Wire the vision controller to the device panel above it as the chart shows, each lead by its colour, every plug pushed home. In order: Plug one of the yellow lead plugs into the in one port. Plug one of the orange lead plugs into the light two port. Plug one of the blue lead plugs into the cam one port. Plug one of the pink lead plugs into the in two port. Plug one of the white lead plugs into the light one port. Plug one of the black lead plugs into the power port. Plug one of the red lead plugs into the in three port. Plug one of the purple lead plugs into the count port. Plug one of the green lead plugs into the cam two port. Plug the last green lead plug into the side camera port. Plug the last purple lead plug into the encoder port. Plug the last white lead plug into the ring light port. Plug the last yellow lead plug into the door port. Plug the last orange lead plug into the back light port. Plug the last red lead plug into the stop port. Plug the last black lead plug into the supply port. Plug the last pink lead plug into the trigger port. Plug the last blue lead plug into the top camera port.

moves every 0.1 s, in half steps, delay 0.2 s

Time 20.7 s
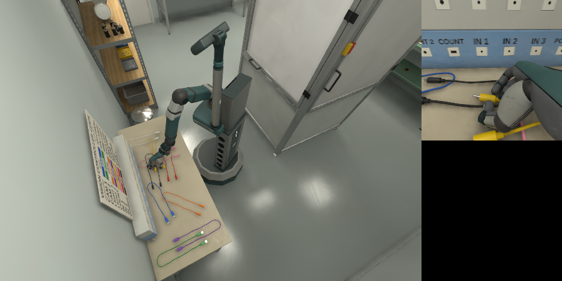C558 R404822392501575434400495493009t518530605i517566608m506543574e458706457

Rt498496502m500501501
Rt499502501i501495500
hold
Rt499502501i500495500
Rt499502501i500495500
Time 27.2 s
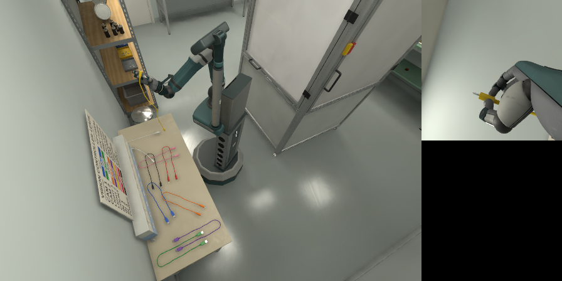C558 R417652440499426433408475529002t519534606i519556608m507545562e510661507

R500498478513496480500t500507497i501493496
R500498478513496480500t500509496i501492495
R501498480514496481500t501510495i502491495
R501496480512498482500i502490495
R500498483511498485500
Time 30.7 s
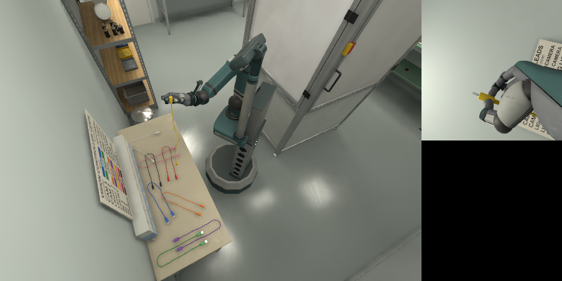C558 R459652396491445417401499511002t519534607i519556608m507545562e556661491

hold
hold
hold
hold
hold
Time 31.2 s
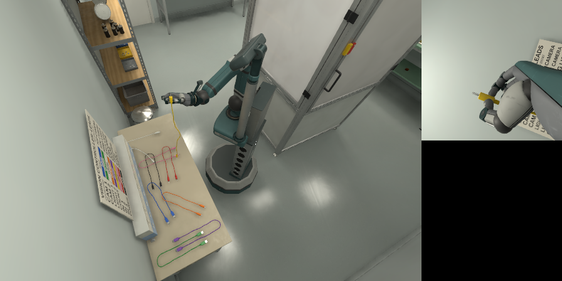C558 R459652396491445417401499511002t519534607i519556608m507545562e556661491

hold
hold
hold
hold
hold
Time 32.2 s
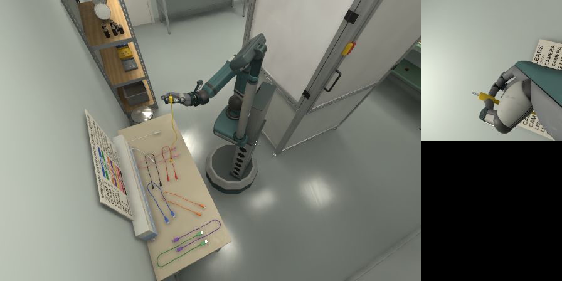C558 R459652396491445417401499511002t519534607i519556608m507545562e556661491

hold
hold
hold
hold
hold
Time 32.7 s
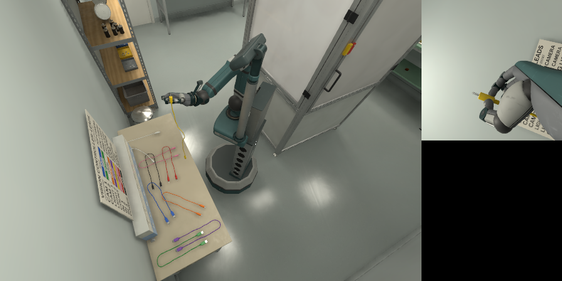C558 R459652396491445417401499511002t519534607i519556608m507545562e556661491

hold
hold
hold
hold
hold
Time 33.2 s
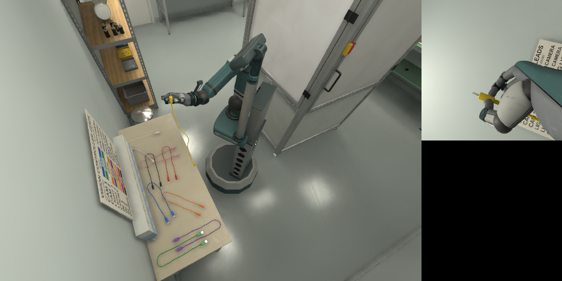C558 R459652396491445417401499511002t519534607i519556608m507545562e556661491

hold
hold
hold
hold
hold
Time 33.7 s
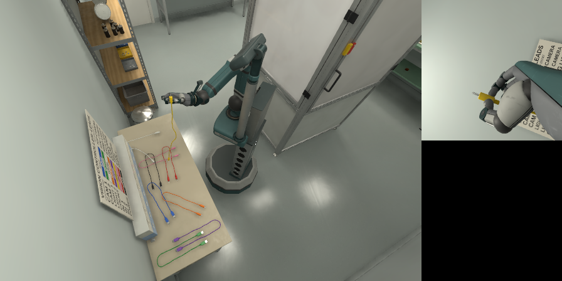C558 R459652396491445417401499511002t519534607i519556608m507545562e556661491

hold
hold
hold
hold
hold
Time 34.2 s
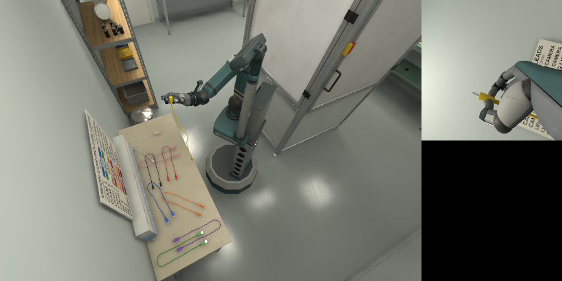C558 R459652396491445417401499511002t519534607i519556608m507545562e556661491

hold
hold
hold
R503500490502498499500
R504502479501496497500
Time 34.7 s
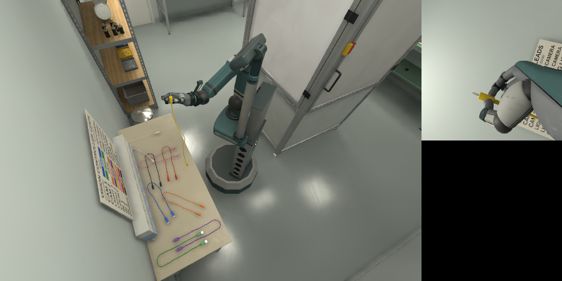C558 R459652396491445417401499511002t519534607i519556608m507545562e556661491

R504502468503494497500
R506502461505492496500
R509504453505490496500
R511506446504490494500
R512506437506488493500
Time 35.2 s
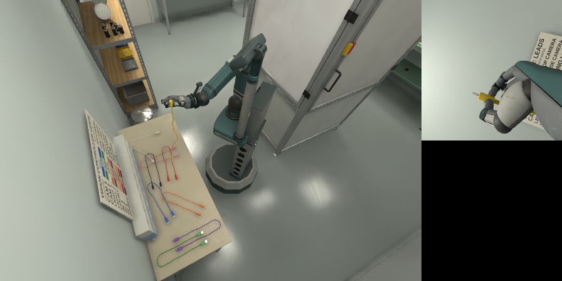C558 R460653389494448415400502506002t519534607i519556608m507545562e553661489

R513504437508488493500
R516506438509488494500t500506497i501494496
R519506439507488495500t500507496i501493495
R520504438507488495500t500508496i501492495
R520506438509488494500i501493496
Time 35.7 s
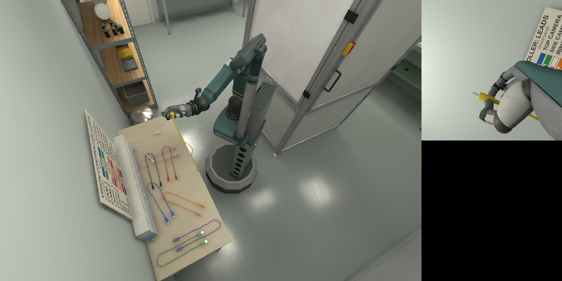C558 R464654373500453412400508496002t519534607i519556608m507545562e547661484

R522506442509490494500i501492495
R523510444507490495500t500509495i501491494
R521516451505492496500t501510495i502490494
R516522459506492498500t500507497i501493496
R513532469504494499500t500504498i500495497
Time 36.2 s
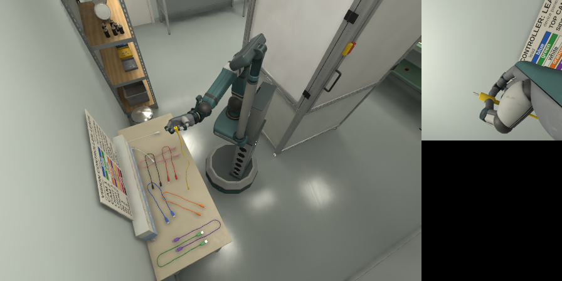C558 R469657357506458409402513487002t519534606i519556608m507545562e543661477

R511538478504496499500
R506542487i501495497
R504540494
R502536499
R502530499
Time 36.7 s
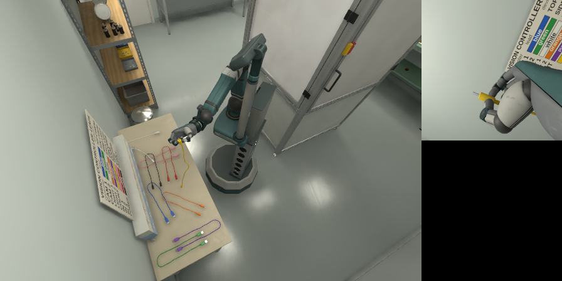C558 R472667350509461408402515484002t518534606i518556608m507545562e541662473

R500522500
R500514500
R501508502
hold
R500500500
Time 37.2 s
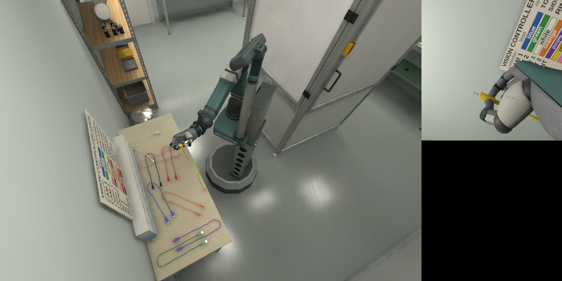C558 R472673350509461408402515484002t518534606i519556608m507545562e540662472

R500500500
R500502500
hold
R500502500
R500502500
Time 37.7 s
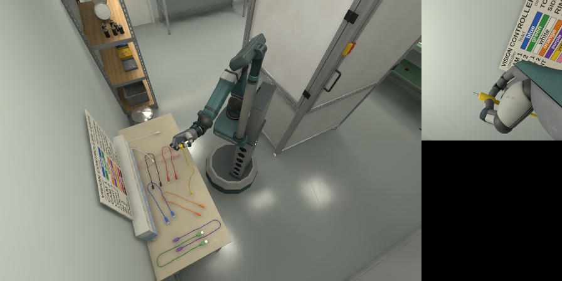C558 R472673350509461408402515484002t518534606i519556608m507545562e540662471

R501502502
R501502502
hold
R500502500
R502502499
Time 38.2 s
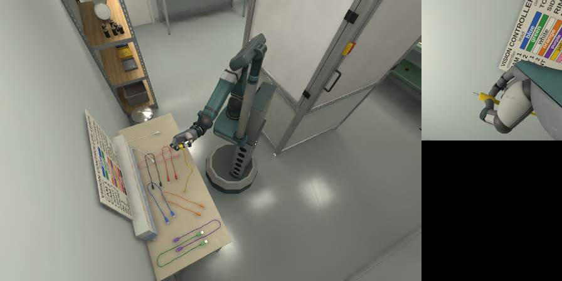C558 R472674350509461408402515484002t518534606i519556608m507545562e540662471

R502502499t500505498
R498504501
R497508503t500506498i501494497
R490514508499502498500
R484520515501504497500t500506497
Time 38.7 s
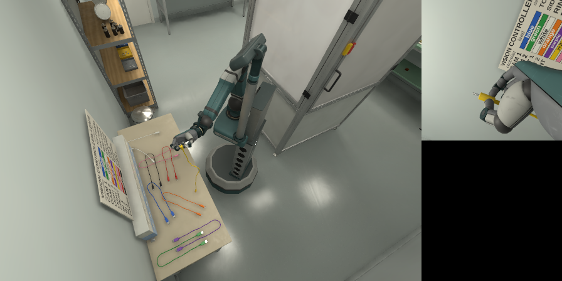C558 R472675350509461408402515484002t518534606i519556608m507545562e540662471

R474532521502506499500
R466540529502508499500
R456552535503510497500
R450556542502512495500t500505498
R448560547504512494500
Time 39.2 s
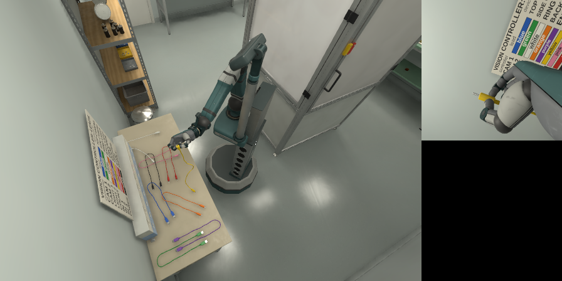C558 R465683355503462408402517489001t518534607i519556608m507545562e538662470

R449560546508514493500
R455554548511512489500
R457550549512512487500i501495497
R464544551515512483500t500506497i501494497
R469540551518512480500t500507496i501493496
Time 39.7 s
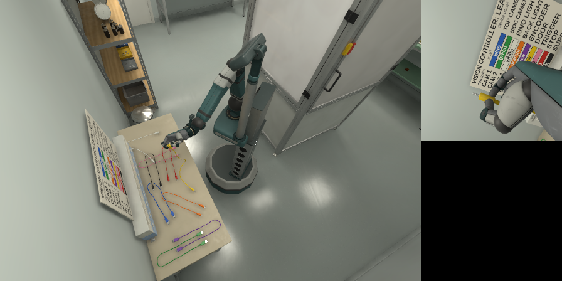C558 R452699367490468406403524502002t518534607i518556608m507545562e535663470

R473534552521510477500t501508496i502492495
R475532551522510474500t501509495i502491494
R475532551522510474500t501510495i502490494
R475532551522510474500t501511495i502489494
R475532551522512474500
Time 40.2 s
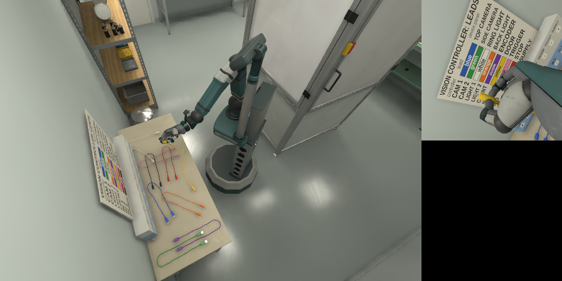C558 R444710380477489403411541517002t518534607i519556608m507545562e539661477

R477532550519512473500
R475534546518512476500
R473540541516510476500
R472550533512510480500
R469560525506510487500
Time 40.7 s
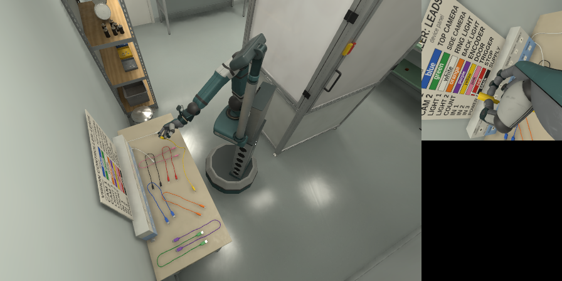C558 R438720393467512406425556534002t519534607i522556609m507545562e541661479

R470568516501508493500t501510495i498490494
R469578508497508497500t501506496i498493495
R466586501492506501500t501505497i499494496
R465592494489506504500t501506497
R467594492491506504500
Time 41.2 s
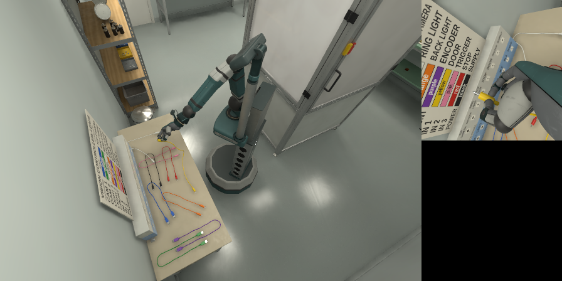C558 R429738397462517409433562540002t519534607i519556609m507545562e529664471

R467592492492506501500t501507497i501493496
R466588490494506496500t500508496i501492495
R465584488498506490500t500509496
R465582488502506484500t501510495i502491494
R468574489505504481500t501511494i502490493
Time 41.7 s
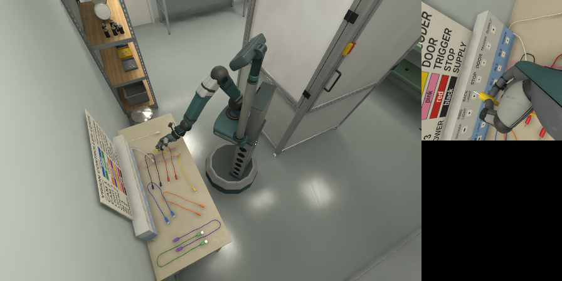C558 R420763394457511410435565539002t519534607i518556609m507545562e509674459

R481544495504504488500
R494514500502502495500i502490494
Rt501510495i502491495
Rt500507497i501494497
Rt500505497i501495497
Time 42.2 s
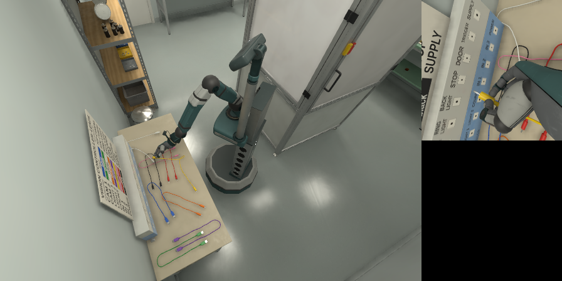C558 R415776392456518412443571542002t519534607i518556609m507545562e503679455

hold
R492514497502502495500
R477544490508504482500
R465568484512506471500
R465572482513506469500t500506497i501494496
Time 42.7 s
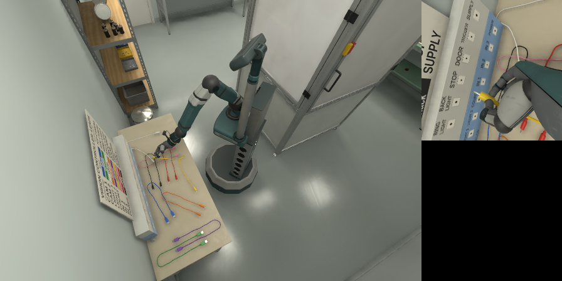C558 R414778391456520412446572544002t518534607i518556609m507545562e500682453

R466568485513506469500t501507497i502493496
R466564485512506471500t501508496i502492495
R464560486510506477500t501509496i502491495
R464554486509504484500t500510495i501490494
R467544487506504489500t501511494i501489493
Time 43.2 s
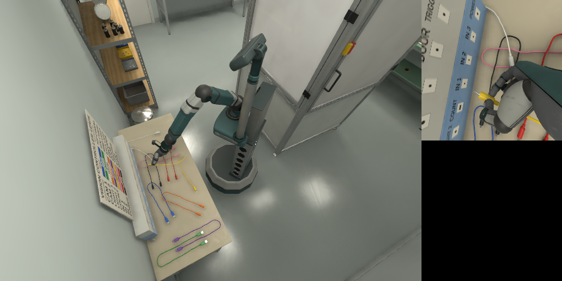C558 R404797386460542418469578555002t519534607i519556609m507545562e490695447

R467536487503502492500
R471530488502502495500t501510495i502491494
R477522490t501509496i502492495
R480516493t500505498i501495497
R485512495
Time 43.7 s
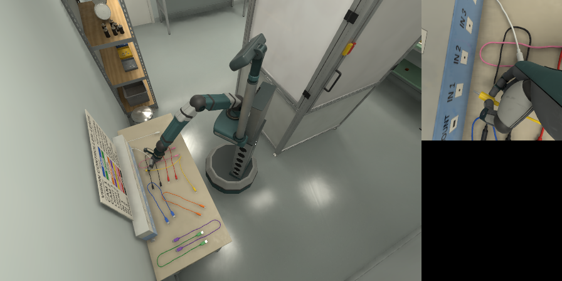C558 R396808382462549421478578559002t518534607i519556608m507545562e483708443

R490506496
R495502498
hold
R501500502
hold
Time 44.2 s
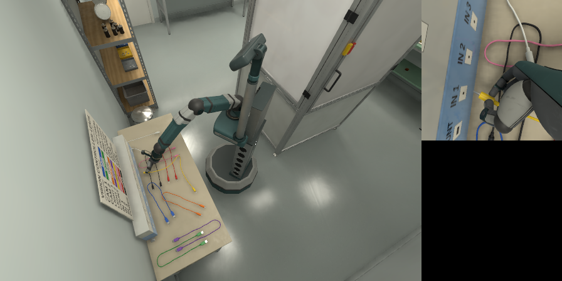C558 R393811381462549421478578559002t518534607i518556608m507545562e482711442

R503500503
R508498503
R514498507
R522500511
R524500512502498499500
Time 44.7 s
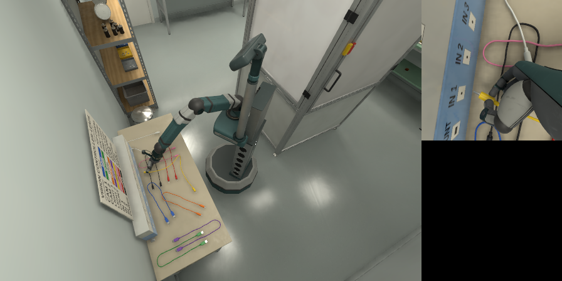C558 R394810382462548421478578559002t518534607i518556608m507545562e483709443

R522494511503494501500
R517492510506488504500
R512486508509484505500
R507484506511478506500
R504484505514474507500
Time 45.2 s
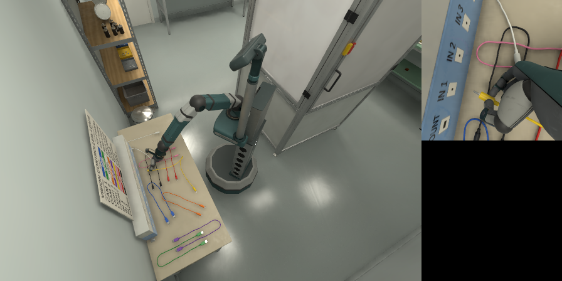C558 R399809385467551420471575560002t518534607i518556608m507545562e485704444

R501484502516472507500
R501488502516472507500
R501492502514472509500
R501496502514472509500
R501498502514472509500
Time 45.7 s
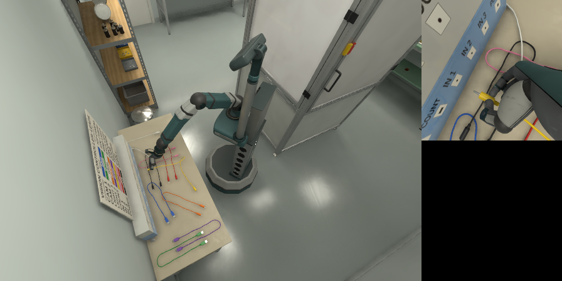C558 R401806386483560422451563560002t518534607i518556608m507545562e485702446

R501498502514472507500
R501498502514472507500
R501498502514472507500
R500498500514472509500
R500498500514472509500
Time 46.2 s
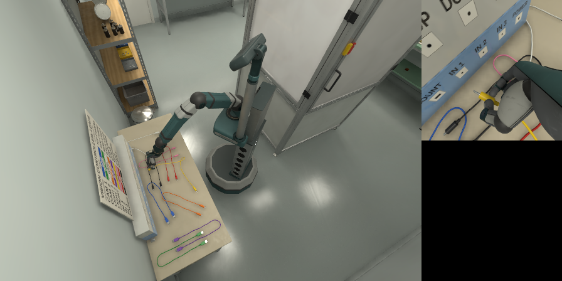C558 R401806386497570428431551552002t518534607i518556608m507545562e485702446

R503500501514472507500
R503500501514472507500
R502500499514472507500
R502504499514470509500
R503510501514470509500
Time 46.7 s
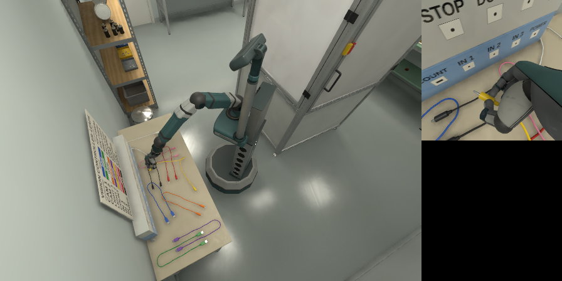C558 R402806387509579439416539538002t518534607i518556608m507545562e484703447

R503514501514472507500
R502518499513474506500
R504522499511478506500
R504528500509484505500
R503530501505490502500
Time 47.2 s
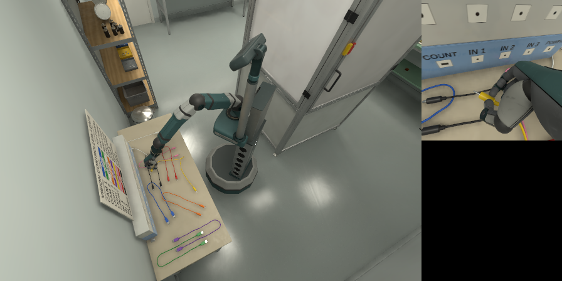C558 R403811388517587453406529519002t518534607i518556608m507545562e483706446

R500532500
R500532500
R500526500
R501522502
R501514502
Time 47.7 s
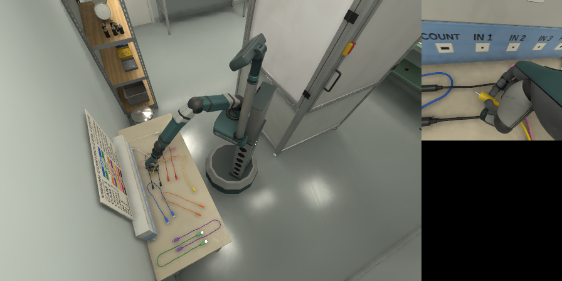C558 R403819388518588456405527516002t518534607i518556608m507545562e481711444

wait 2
R500500500
hold
Rt500503499i500497499
Rt500501500i500499500
Rt500498500i500502500
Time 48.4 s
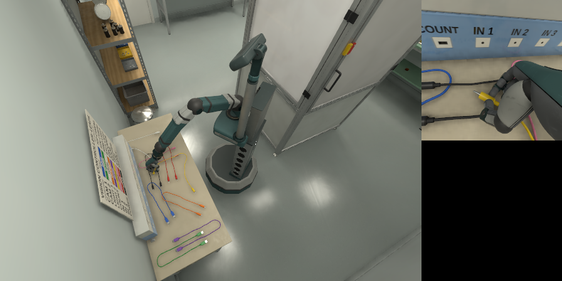C558 R403821388518588456405527516002t518534607i518556609m507545562e480712444

Rt500495500i500504499
Rt499490500i498513499m500499503
Ri498516499m500499506
Rt499496500i498514499
Rt500500499i499509499m500500506
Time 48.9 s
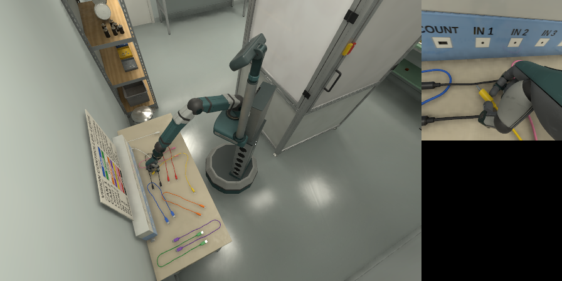C558 R403821388518588456405527516013t518526607i518564608m507544564e480712444

Rm500500506
R502502499500500500500
Ri500501501m500500503
R501500497i500500501
Ri500499502
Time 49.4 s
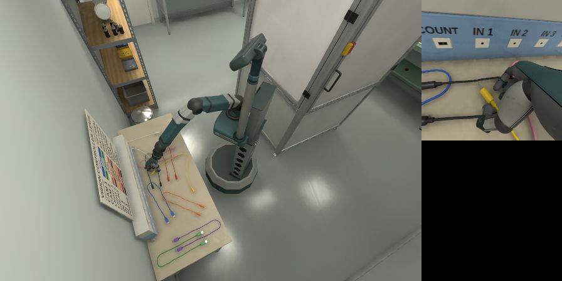C558 R403821388518588456405527516020t517524606i517574606m507544573e481711444

Ri500498502
Ri500497501
Ri500497501
R501498497
R501490497
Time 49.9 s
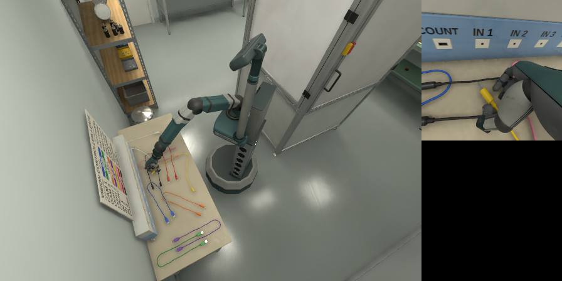C558 R403820388518588456405527516018t517524606i517571608m507544574e480711444

R501474497i500499500
R500458500
R500450500
R500452500
R500466500
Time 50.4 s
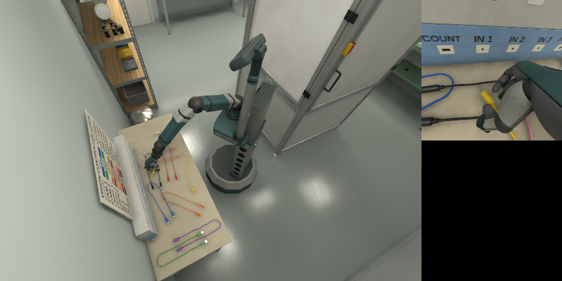C558 R403814387518588456405527516017t517525606i517570608m507544574e483707445

R500484500
hold
hold
R502500506496500506500
R503500512491502514500
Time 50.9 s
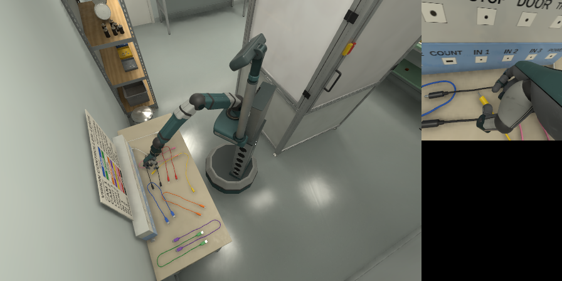C558 R403808387518588456405527516017t517525606i517569608m507544574e484704446

R502500516485506521500
R501506519480508525500
R502514521479508528500
R503518523479508528500
R504520520483506522500
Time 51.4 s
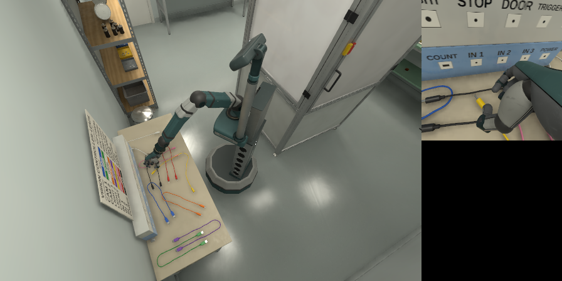C558 R403809391501584445402513518017t517525606i517569608m507544574e485701448

R501518514487504516500
R500510506493502509500
R501504502
hold
hold
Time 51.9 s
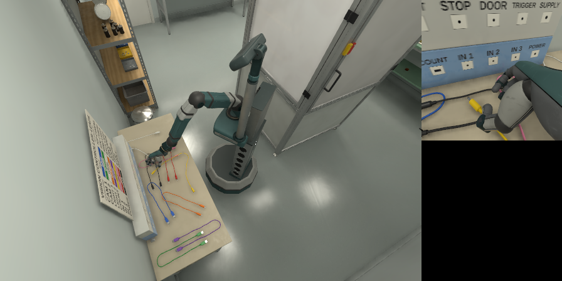C558 R403813394486576436402500521017t517525606i517569608m507544574e483703448

R499508486499498503500i500499499
R495516472500494506500t500503500i501496499m500500499
R495522465501492508500t500501500i500499499m499500500
R496524469500492506500t500503499i501497499m500500499
R498526479t500499500i500500501m500500501
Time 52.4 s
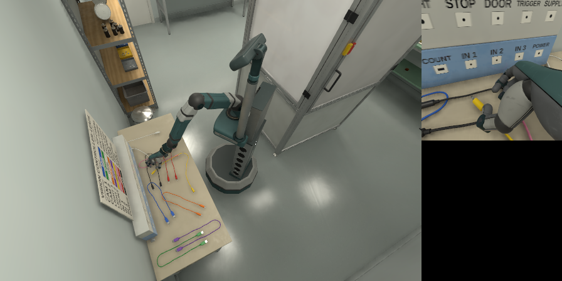C558 R402815390486575436402497518015t517526606i517567607m506544574e482707446

R499526492t500501500i500497500m500500499
R500522500t500500501i500501501m500500501
R501516502i500501500
hold
R500504500
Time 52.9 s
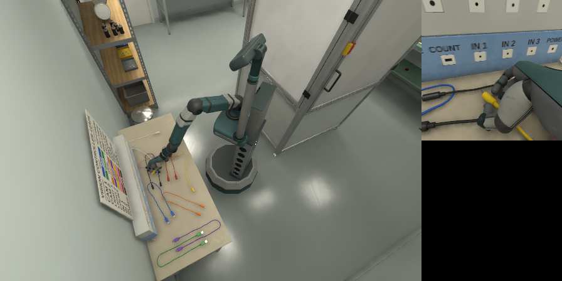C558 R402821386486575436401495515013t518527606i518566608m506544574e480713444

Rt499499500
hold
Rt499504501i500495500
Rt500504501
Ri501495500
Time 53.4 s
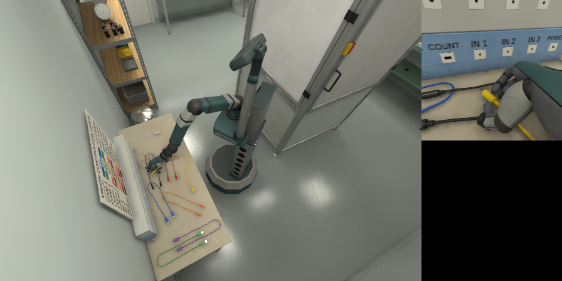C558 R402822386486575436401495515013t518528606i518567608m506544574e480713444

Rt500503500i501495500
Ri500495500
Rt499503500i500495500
Rt499501499i500498499m500500499
Rt499504498i501496498m500500497
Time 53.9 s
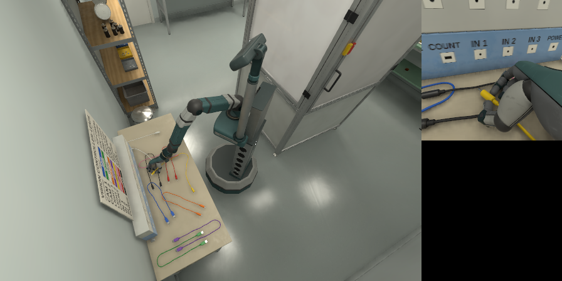C558 R402822386486575436401495515005t519531607i518559608m506544574e480713444

Rt499505497i501494497
Rt499505498m500500497
Rt499505499m500500497
Rm500500497
Ri501495498m500500497
